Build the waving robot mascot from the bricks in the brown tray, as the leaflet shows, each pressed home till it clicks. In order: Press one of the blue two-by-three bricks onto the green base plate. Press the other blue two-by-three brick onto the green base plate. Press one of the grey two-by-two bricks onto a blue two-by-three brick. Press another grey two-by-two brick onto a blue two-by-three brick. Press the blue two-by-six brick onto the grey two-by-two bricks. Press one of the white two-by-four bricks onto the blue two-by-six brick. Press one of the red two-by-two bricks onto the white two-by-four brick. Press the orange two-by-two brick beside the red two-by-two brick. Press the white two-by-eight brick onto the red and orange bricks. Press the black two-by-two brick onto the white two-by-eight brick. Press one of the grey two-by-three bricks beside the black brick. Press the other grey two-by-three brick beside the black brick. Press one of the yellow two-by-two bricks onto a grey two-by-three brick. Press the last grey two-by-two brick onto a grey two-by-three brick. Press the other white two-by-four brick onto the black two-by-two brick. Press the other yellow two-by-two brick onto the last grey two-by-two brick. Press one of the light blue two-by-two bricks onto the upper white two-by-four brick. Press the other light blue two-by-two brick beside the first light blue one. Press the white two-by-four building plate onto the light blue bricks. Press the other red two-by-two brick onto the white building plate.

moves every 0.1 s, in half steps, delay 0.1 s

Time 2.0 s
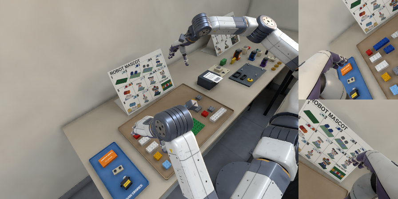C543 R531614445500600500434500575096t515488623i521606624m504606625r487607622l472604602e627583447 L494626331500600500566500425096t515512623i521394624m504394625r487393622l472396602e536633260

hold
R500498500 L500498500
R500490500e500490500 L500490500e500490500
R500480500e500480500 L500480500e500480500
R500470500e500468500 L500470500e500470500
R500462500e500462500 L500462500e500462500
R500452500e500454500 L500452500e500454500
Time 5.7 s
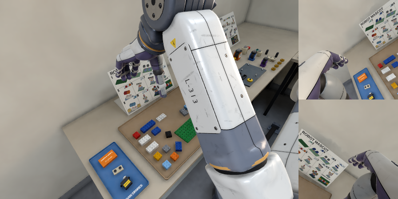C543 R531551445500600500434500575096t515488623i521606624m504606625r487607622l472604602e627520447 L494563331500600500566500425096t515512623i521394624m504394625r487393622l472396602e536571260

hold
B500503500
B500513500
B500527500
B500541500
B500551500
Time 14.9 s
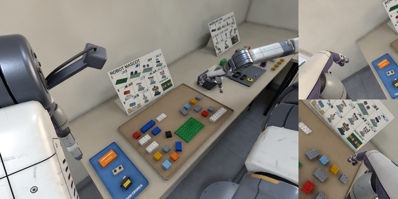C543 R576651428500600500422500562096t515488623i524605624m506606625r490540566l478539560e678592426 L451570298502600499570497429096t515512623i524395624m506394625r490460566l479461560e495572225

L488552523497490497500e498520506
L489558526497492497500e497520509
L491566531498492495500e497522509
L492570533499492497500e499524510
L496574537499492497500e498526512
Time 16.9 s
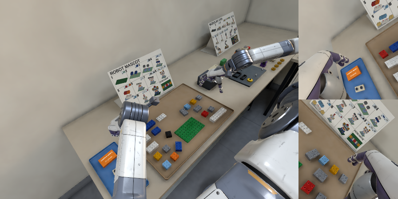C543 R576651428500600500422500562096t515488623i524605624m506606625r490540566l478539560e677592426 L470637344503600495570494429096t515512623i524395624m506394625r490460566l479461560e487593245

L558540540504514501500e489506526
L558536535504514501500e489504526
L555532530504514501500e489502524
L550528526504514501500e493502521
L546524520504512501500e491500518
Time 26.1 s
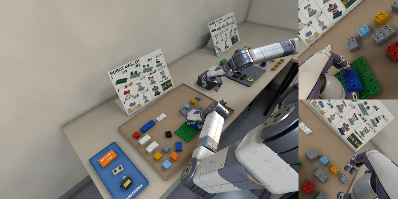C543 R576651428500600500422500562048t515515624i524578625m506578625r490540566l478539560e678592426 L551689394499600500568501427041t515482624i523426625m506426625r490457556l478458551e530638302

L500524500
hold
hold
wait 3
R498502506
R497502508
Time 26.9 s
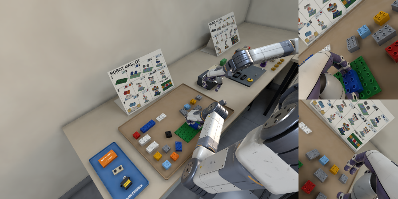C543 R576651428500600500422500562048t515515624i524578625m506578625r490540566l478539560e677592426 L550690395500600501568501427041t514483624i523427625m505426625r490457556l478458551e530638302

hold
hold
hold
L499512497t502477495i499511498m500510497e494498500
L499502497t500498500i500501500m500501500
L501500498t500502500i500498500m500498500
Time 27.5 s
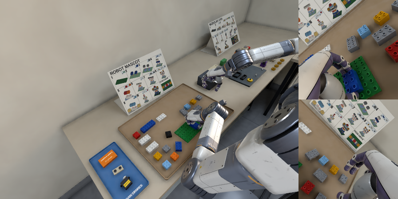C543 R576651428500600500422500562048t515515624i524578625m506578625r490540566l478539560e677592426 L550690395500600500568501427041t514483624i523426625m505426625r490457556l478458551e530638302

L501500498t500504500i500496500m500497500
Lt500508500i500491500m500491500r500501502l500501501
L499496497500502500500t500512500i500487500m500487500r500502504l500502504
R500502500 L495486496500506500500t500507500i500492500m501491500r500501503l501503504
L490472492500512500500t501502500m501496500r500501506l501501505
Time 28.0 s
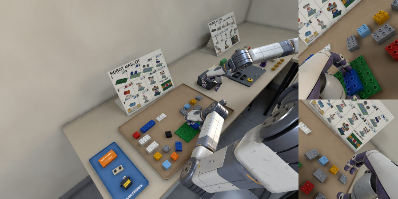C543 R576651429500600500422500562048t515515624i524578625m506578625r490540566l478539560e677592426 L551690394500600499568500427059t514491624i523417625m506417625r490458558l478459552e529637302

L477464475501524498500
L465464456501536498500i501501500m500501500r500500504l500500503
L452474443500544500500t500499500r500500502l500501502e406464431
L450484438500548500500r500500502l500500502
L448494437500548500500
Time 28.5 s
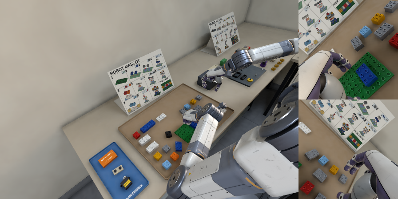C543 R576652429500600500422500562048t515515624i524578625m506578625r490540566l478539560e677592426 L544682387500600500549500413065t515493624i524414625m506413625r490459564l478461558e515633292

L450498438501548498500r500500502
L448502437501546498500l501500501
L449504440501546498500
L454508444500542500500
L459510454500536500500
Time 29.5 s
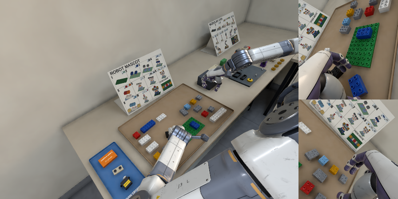C543 R576652429500600500422500562048t515515624i524578625m506578625r490540566l478539560e677592426 L525684363500600500491500400064t515493624i524414625m506414625r490459566l479461560e489610268

hold
L497528501t500494500i500506500m500506500e502506505
L496550501t500488500i500512500m500512500e510514508
L496546501t500488500i500512500m500512500e511514506
L499522502t500489500i500512500m500512500e506508502
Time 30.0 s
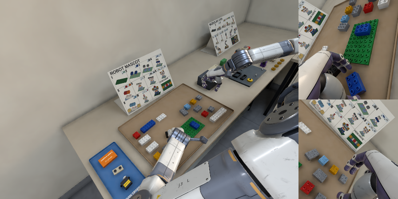C543 R576652429500600500422500562048t515515624i524578625m506578625r490540566l478539560e677592426 L524689363500600499491499400054t515488624i524419625m506419625r490459566l479461560e489611269

Lt500502500i500501500m500501500e502502501
Lt501487498i499505499m500505498r500500498l500500499
Lt502471493i498512497m500511496r500500497l500500497
Lt504461488i498518496m499517494
Lr500500497l501500497
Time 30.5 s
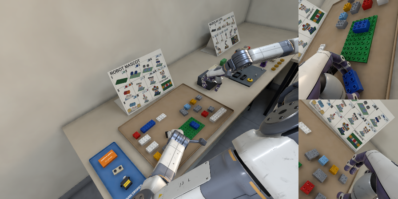C543 R576652429500600500422500562048t515515624i524578625m506578625r490540566l478539560e677592426 L524691364500600500491500400043t515483624i524426625m506426625r490459565l479461559e490612270

L500500500501498498500t504461487i498520495m499519494r500500497l501499498
L502492501501494498500l501499498
L504480506500488500500i498521495r500500497l500500498
L513470517500476500500l500500498
L522466529500464500500
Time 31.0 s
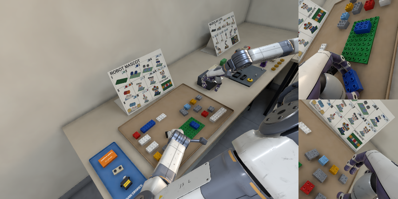C543 R576652429500600500422500562048t515515624i524578625m506578625r490540566l478539560e677592426 L524690364500600500495500400041t515482624i524426625m506426625r490459561l479460555e491612269

L527470537500454500500r500499497l500499498
L530478542499452502500
L531486545499452502500e554556545
L533492545500454500500t503462488i498520495r500499498l500499499e558554552
L535498546500454500500e565552557
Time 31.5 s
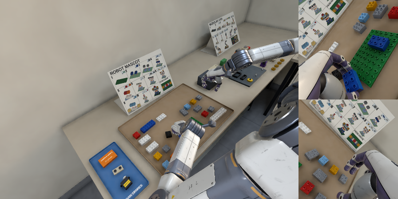C543 R576652429500600500422500562048t515515624i524578625m506578625r490540566l478539560e677592426 L531684373500600500531500405041t515482624i524426626m506426625r490459557l479459552e502624274

L533504544499454502500e571550557
L530510540499458502500t504463488r499499499l500500499e568540554
L525516532499464502500e561530545
L514518520500474500500t504464489i498519495m500518494e543520530
L506518508500486500500
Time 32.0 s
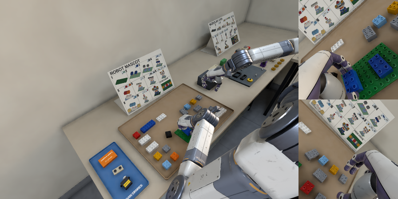C543 R576652429500600500422500562048t515515624i524578625m506578625r490540566l478539560e677592426 L538685383500600500563500423041t515482624i524426625m506426625r490457556l478458551e518635287

L501512503
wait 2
L500500500
hold
L500502500
L501506498502498501500
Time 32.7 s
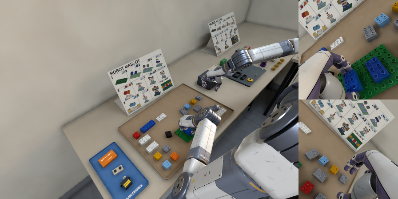C543 R576652429500600500422500562048t515515624i524578625m506578625r490540566l478539560e677592426 L539687384500600500568500427041t515482624i524426625m507426625r489457556l478458551e521636289

L501510498
L499512497
L497508501
L499504504
hold
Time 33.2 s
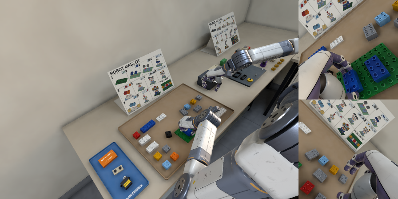C543 R576652429500600500422500562048t515515624i524578625m506578625r490540566l478539560e677592426 L539689384500600501569501427041t515482624i524426625m507426625r489457556l478458551e522637289

L503504499
L501504496
L498504495
L497504497
L497502503
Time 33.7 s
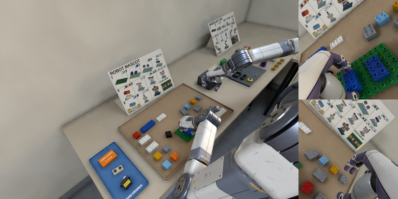C543 R576652429500600500422500562048t515515624i524578625m506578625r490540566l478539560e677592426 L539689384500600501569501427041t515482624i524426625m507426625r489457556l478458551e522637289

L499506504
L499512502
L501516498
L501520496
L499524496
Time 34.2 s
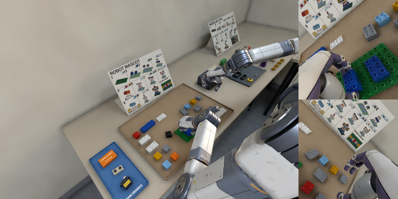C543 R576651429500600500422500562048t515515624i524578625m506578625r490540566l478539560e677592426 L539689384500600501569501427041t515483624i524426625m507426625r489457556l478458551e522637289

L499524497
L499522497
Lt504463488i498519495m499518494
hold
Lt504462487m499519494
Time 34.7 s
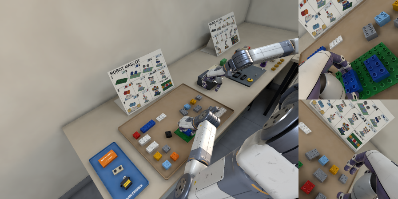C543 R576652428500600500422500562048t515515624i524578625m506578625r490540566l478539560e677592426 L539690384500600501569501427041t515483624i524427625m507426625r489457556l478458551e522637289

L499522496
hold
L501526496
L501528496
hold
L499528496
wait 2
L500516494t502479496i499510498m500509497
L500504494t500499500i500500501m500501500
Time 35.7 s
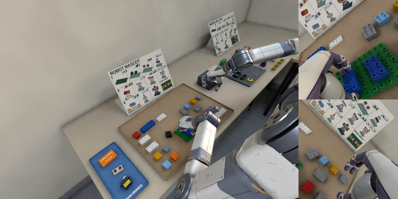C543 R576651428500600500422500562048t515515624i524578625m506578625r490540566l478539560e677592426 L539690384500600502569501428041t514483624i524427625m506427625r489457556l478458551e522637289

L501500496t500502500i500498500m500498500
L501500496t500504500i500496500m500497500
L501500496t500507500i500493500m500493500r500501502l500501501
L501496498t500505500i499493500m500492500r500502506l501502505
L500484500t500502500i499496500m500496500r500501504l501501504e490494503
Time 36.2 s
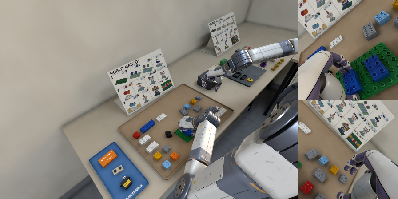C543 R576652429500600500422500562048t515515624i524578625m506578625r490540566l478539560e677592426 L539690384500600501569500427050t514487624i524422625m507422625r490458556l478459551e522637289

L499470502t500498501r501502504l501502504
L499468504i500501500r500501505l501501504
L499474504
Lt501499500r500499503l500499503
L499496502r500500502l500500501
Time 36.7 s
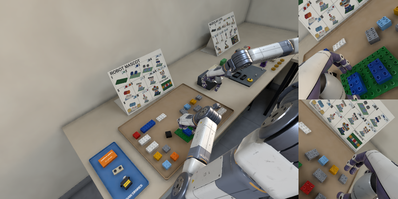C543 R576652429500600500422500562048t515515624i524578625m506578625r490540566l478539560e677592426 L539684384500600501569501427055t514488625i524419625m507418625r490460564l479461558e521636289

Ll500500501
Lr500500501
hold
Lt500495500i500505500m500504501
hold
Li500505500m500505500
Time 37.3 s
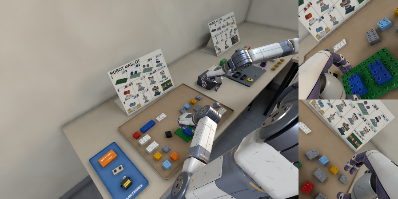C543 R576652429500600500422500562048t515515624i524578625m506578625r490540566l478539560e677592426 L539684384500600501569501427053t515487625i524420625m507419625r490460566l479461559e521636290

Lt500496500i500505500m500506500
Lt500496500i500505500m500506500
Lt500496500i500505500m500505500
Lt500496500i500505500m500506500
Lt500495500i500505500m500506500
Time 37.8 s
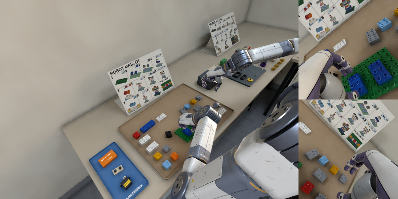C543 R576652429500600500422500562048t515515624i524578625m506578625r490540566l478539560e677592426 L539684384500600501569501427037t515480625i524428625m507428626r490460566l479461559e521636290

Lt500495500i500505500m500505500
Lt500495500i500505500m500506500
Lt499495500i500505500m500506500
Lt499495500i500505500m500506500
Lt500494500i500505500m500506500
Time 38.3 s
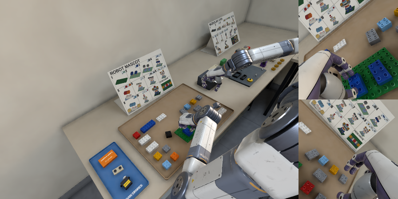C543 R576652429500600500422500562048t515515624i524578625m506578625r490540566l478539560e677592426 L539684384500600501569500427022t515473625i524436626m507436626r490460566l479461559e521636290

Lt500495500i500505500m500506500
Lt500494500i500506500m500506500
Lt500494500i500506500m500506500
Lt500494500i500506500m500506500
Lt500494500i500506500
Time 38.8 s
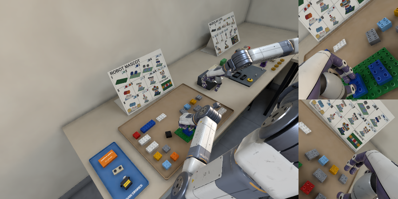C543 R576652429500600500422500562048t515515624i524578625m506578625r490540566l478539560e677592426 L539684384500600501569500427005t515465625i524444626m507445626r490460566l479461559e521636290

L500502500t500494500
L500508500t500496499i499503499m500502499
L500514500t500493497i499504498m499503498r500500499l500500499
L500520500t501491496i499505498m499504497r500500497l500499498
L500522500t501493498i500503499m500503498l501499497
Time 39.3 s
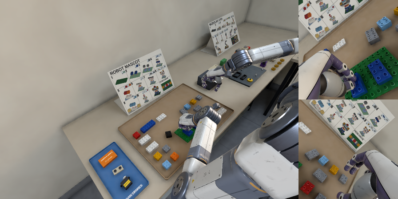C543 R576652429500600500422500562048t515515624i524578625m506578625r490540566l478539560e677592426 L539685384500600501569500427000t515459625i523450625m506450625r490460566l478461559e521636289

L501526498t501492498i499504499m500506498r500500497
L501528496r500500497l501499498
Lr500499498l500500498
L501528496
hold
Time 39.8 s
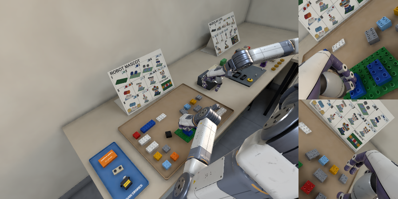C543 R576651428500600500422500562048t515515624i524578625m506578625r490540566l478539560e677592426 L538686385500600502569502427000t515461625i523452625m506451624r490459561l479460555e521636290

hold
R504524501500502500500 L502514494i500501499
R511554498500504500500 L500498494t500499499i501494501m500496501r500500501l500500501
R521588495500506500500 L488484485t500513500i502482502m501484501r500501503l500501503
R527608490500510500500 L473474475t500524500i501476501m501475501r500501505l500501504e470486477
R527610488500512500500 L445472457500502500500t500523500i500480500m500480500r500501503l500501504e450476455
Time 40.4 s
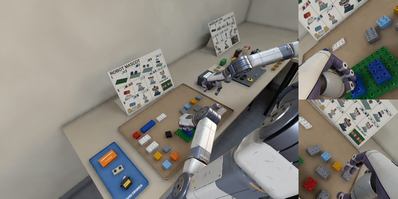C543 R578661428500600500423500564048t515515624i524578625m506578625r490540566l478539560e678596424 L538685384500600500569500427000t515461624i524446626m507447625r490459562l478460556e521636289

R524600487500510500500 L420480438i499485499m499484500r500500502l501500502e439466432
R515574493500506500500 L407492427500504500500e437458414
R508552494500504500500 L407500427500504500500t500502500e441452414
R504526499 L415506434500504500500e451452423
L429510443
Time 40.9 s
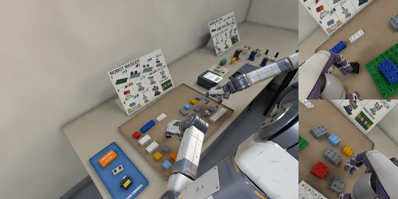C543 R583683426500600500428501569048t515515624i524578625m506578625r490540566l478539560e679604418 L519681370500600501567501426047t515484624i524422626m506422626r490460566l479461559e507628272

L447512458500502500500
L465514473
L481510487
hold
hold
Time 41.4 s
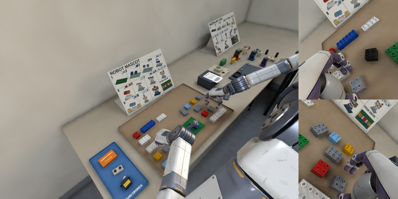C543 R583684426500600500428500570048t515515624i524578625m506578625r490540566l478539560e679605418 L507684360500600501566500425048t515485625i524422626m506422626r490460566l479461559e501621262

hold
hold
hold
R499500497
hold
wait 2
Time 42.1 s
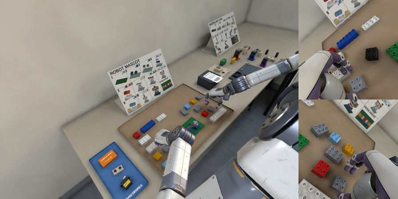C543 R583684426500600500428500570048t515515624i524578625m506578625r490540566l478539560e678605418 L507684360500600501566501425048t515485625i524422626m506422626r490460566l479461559e501621262

L500528500t500493500i500506500m500507500
L499554502t500487500i500512500m500513500
L500552500498500499500t500487500i500513500m500513500
L500526500t500488500i500512500m500512500
L500506500t501493498i499503499m500503498
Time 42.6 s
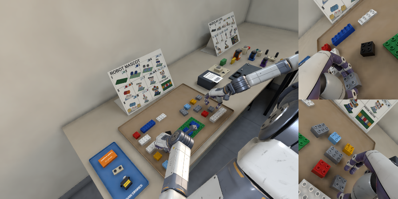C543 R583684425500600500428500570048t515515624i524578625m506578625r490540566l478539560e678605418 L507691360500600500566500425028t515476625i524432626m506432626r490460566l479461559e504623263

Lt502481494i498507497m500507496r500500497l500500498
R500500500 Lt503470488i498512495m499512493l500500497
Li498514495
Lt503470489i498516495m499515494r500500497l501500497
L501498503t503471490r500500497
L508480507l501499498
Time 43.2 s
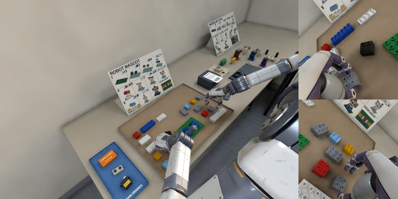C543 R583684425500600500428500570048t515515624i524578625m506578625r490540566l478539560e678605417 L507692360500600500566500425026t515474624i524433625m506433625r490460562l479461556e504623263

L522462521i498515496m500514495r500500497l500500498e496502518
L549450543e506516542
L575452565500498500500r500499497l500500498e525534568
L591460579e543546587
L590474581500498500500e552544593
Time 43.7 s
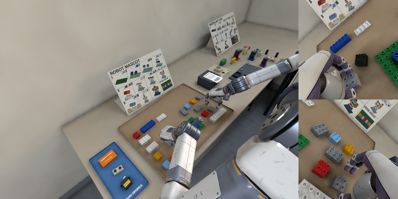C543 R583684425500600500428500570048t515515624i524578625m506578625r490540566l478539560e678605417 L516683368500600500566500425026t515474624i523433625m507433625r491460558l479461553e506626270

L586486575500498500500r499499499l500499499e554536589
L575498565e551528577
L552512544500498500500e540518554
L531520526t504470489r500499499l500499499
L513516511
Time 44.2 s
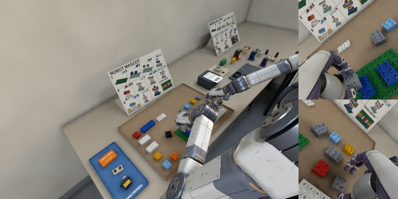C543 R583684425500600500428500570048t515515624i524578625m506578625r490540566l478539560e678605418 L536681384500600500567500426026t515474624i523433625m507433625r490459557l479460552e518635289

hold
hold
hold
L492486510500504500500
L479474522501512496500t503471490r500499500l500499500
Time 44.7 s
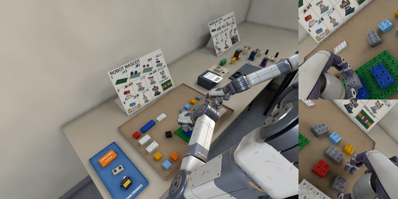C543 R583684425500600500428500570048t515515624i524578625m506578625r490540566l478539560e678605417 L537682386500600500568500426026t515474624i523433625m507433625r490458556l478459551e519635291

L455480550505526493500
L436502568508538488500
L432522572508540488500
L440532562508536488500e452464528
L462534542507524492500
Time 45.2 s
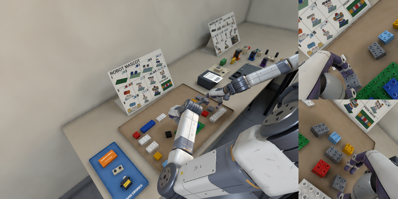C543 R583684425500600500428500570048t515515624i524578625m506578625r490540566l478539560e678605417 L527681398507600503549499413026t515474624i523433625m507433625r490457556l478458551e510630295

L477532522504514495500
L493530508
L497526501
L500522500
L500516500502500501500
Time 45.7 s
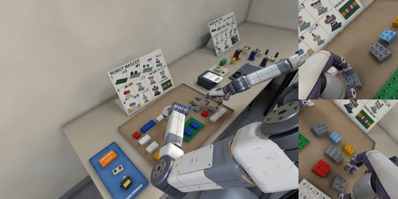C543 R583684425500600500428500570048t515515624i524578625m506578625r490540566l478539560e678605417 L522689404512599504539499408026t515474624i523433625m507433625r490457556l478458551e507627299

hold
hold
Lt502478493i499510497m499510496
Lt501493498i500504499m500504499
Lt500501500i500499500m500499500
Lt500503500i500497500m500497500
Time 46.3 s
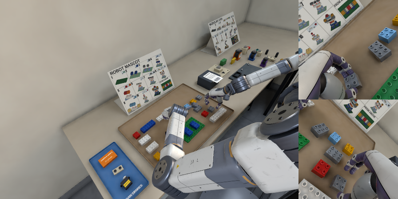C543 R583684425500600500428500570048t515515624i524578625m506578625r490540566l478539560e678605417 L522690404511599505539501408027t515475624i523433625m507433625r490457556l478458551e508627299

Lt500504500i500495500m500495500
Lt500511500i500488500m500488500r500502503l501502502
Lt500509500i500491500m500491500r500502507l500501503
Lt500506500r500501505l500501504
Lt500501500i500499500m499499500r500501503l500501503
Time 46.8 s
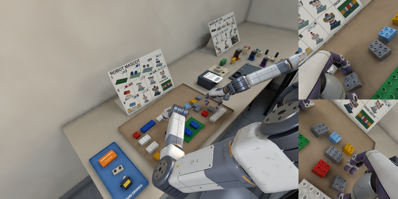C543 R583684425500600500428500570048t515515624i524578625m506578625r490540566l478539560e678605417 L522691404511599505539500408048t515485624i523422625m507421625r490459560l478459553e508627299

Lr500500502l501503504
Ll501502503
Lr500500502l501500504
L500498500r500500502l500500502
L500488500r500500502
